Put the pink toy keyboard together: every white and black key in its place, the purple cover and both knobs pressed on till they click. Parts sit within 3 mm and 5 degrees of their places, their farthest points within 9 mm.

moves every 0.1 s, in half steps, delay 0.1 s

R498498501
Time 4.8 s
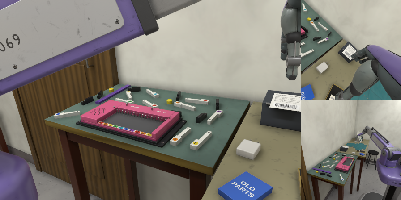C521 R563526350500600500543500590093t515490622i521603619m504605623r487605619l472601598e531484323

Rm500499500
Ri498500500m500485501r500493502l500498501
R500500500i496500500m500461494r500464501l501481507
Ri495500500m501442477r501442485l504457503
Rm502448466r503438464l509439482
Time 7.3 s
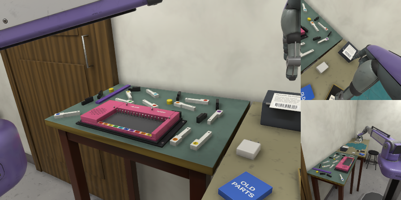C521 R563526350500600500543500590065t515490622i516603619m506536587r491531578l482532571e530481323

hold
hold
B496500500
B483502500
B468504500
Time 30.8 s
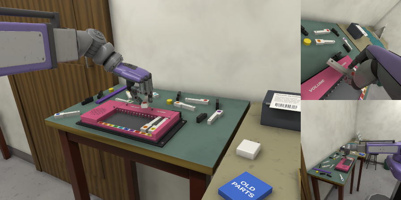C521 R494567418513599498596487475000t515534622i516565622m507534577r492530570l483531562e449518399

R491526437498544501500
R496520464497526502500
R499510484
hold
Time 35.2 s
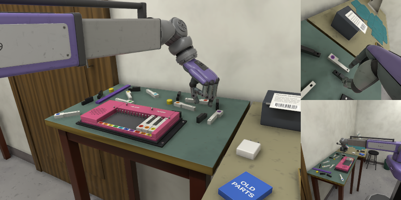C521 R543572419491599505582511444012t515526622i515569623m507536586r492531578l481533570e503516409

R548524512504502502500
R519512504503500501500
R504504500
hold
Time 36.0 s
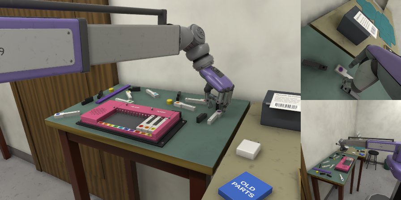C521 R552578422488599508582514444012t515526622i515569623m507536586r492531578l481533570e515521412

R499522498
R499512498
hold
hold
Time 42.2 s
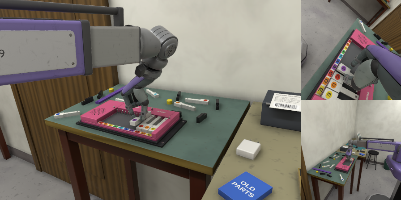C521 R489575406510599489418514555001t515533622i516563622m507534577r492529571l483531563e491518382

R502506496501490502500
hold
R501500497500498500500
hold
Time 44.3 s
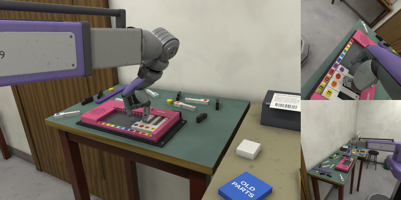C521 R489575406510599490415514552010t514527622i517569622m507535582r492530574l482531566e492519383

R437458531502520499500
R410458545502530499500
R392472554502536499500
R384488560502538499500t500504499i500501500m500500499l501500500
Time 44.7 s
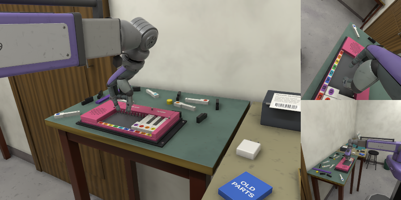C521 R475568413509599488425514564012t515526622i515570622m507537587r491531578l482532570e480513385

R380496562502538499500t500505499i500499500m500498496r500499496l501499497
R381498559503540501500t500499500i500501500m499500500r500500499l501500501
R381498559504540500500i500499501r500500501
R381506559503540498500m500501502r500500502
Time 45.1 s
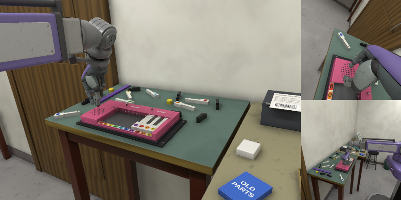C521 R451567426507599486445515582010t515528621i515570622m506536586r491531577l482532569e457512389

R382516561502538499500
R387528557503536501500i500499500
R397538554503534501500r500500499
R420538542502528499500
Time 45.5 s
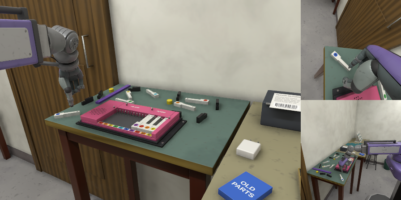C521 R427571438504599486468515594012t515526622i515570623m507536587r491531579l482532571e434514395

R451528524502516499500
R478516510503508501500
hold
R500500500
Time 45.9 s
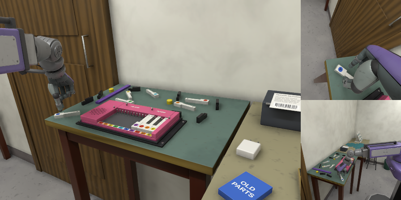C521 R418577442503599486479514597012t515526622i515570623m507536587r491531579l482532571e422519399

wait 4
R503498498
hold
hold
hold
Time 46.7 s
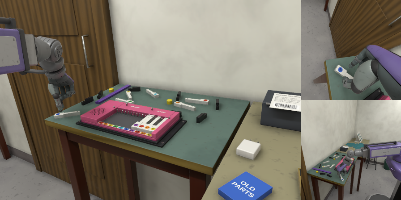C521 R418577443503599486479514597012t515526622i515570623m507536587r491531579l482532571e422519399

R502514499
R502528499
R502530499
R502522499
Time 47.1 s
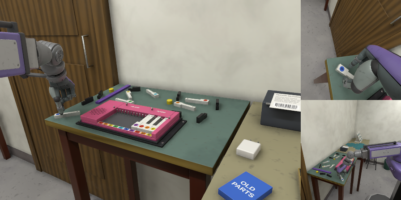C521 R418580443503599486479514597012t515526622i515570623m507536587r491531579l482532571e422522399

R502512499
R502504499
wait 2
Rt500503500i500494499
Rt500504500i500493499
hold
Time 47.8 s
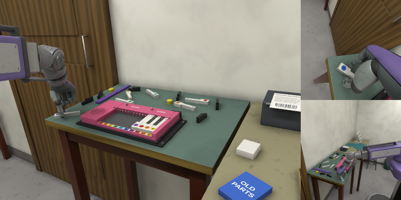C521 R418583443503599486479514597011t515526622i515568623m507536587r491531579l482532571e422524399

Rt500504500i500499500
Rt500503500
Rt500504500
Rt500504500i500497499
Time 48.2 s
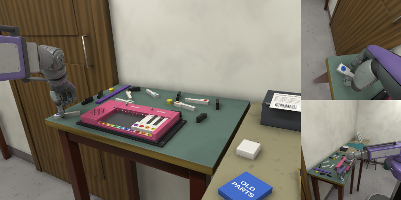C521 R418583443503599486479514597005t515531622i515564622m507536587r491531579l482532571e422524399

Rt500503499m500499499r500500498l500500499
Rt500503498i500496499m500498496r500499496l501500497
Rl501499496
Rm500498496r500499496l501499496
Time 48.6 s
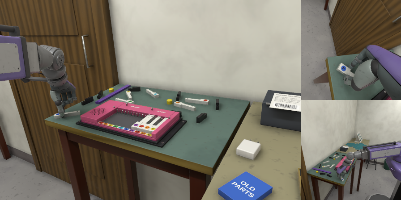C521 R418583443503599486479514597003t515532622i516564622m507536586r491531577l482532569e422524399

Rm500498496r500499496l501499496
Rt501503500m500499496r500499496
Rr500499496
hold
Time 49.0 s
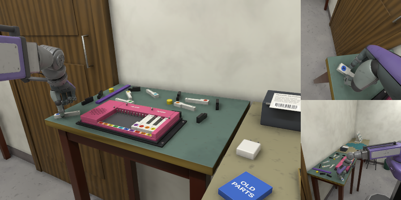C521 R418583443503599486479514597002t515532621i516563622m507533581r492530573l483531564e422524399

Rm500500498r500500497
R502488499
R505476497500498500500
R517452489500494500500
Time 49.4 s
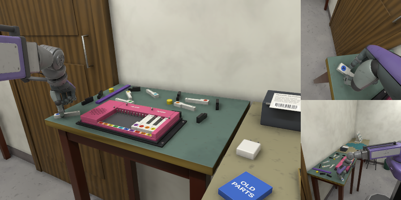C521 R418582443503599486479514597002t515532622i516563622m507534578r492530571l483531563e422524399

R537434479500488500500
R568430462500480500500
R599442447500470500500
R615466439500464500500
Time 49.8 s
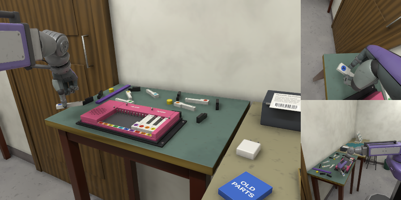C521 R425571439504599487471514595002t516532622i516563622m507534578r492530571l483531563e429515396

R623486436500460500500
R625496435500460500500
R628500433500460500500
R627502431498460501500
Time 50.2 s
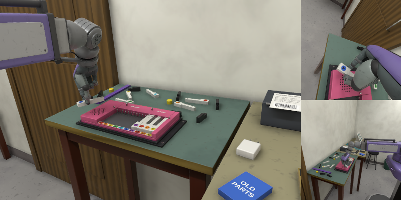C521 R449566427507599489447513584002t516532622i516563622m507534578r492530571l483531563e452511389

R625506432498460501500
R617518438498462501500
R603528446500466500500
R573528463499476498500
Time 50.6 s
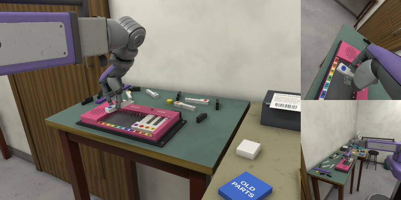C521 R474568414509599492427512567002t516532622i516563622m507534578r492530571l483531563e476513383

R543522478497486499500
R517512489
hold
hold
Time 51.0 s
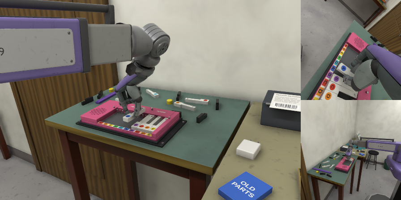C521 R485572409509599493419512558002t516532622i516563622m507534578r492530571l483531563e487517382

hold
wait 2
R498498501
hold
hold
